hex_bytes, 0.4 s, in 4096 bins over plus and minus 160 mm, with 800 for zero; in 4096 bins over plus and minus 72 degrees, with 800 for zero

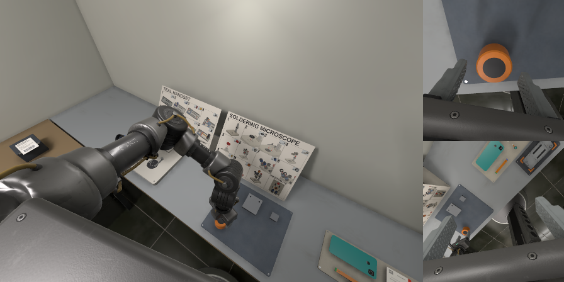R 502 255 99, 0 100 0, 34 0 -94, 110. L 41 744 248, 0 100 -1, 61 0 -79, 71. Base. Head 20 48. Camera 1624, 0 74 67, 100 0 0

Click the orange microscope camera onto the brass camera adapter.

8008008008008008000007F080D9647FB80D80659C800800800800800
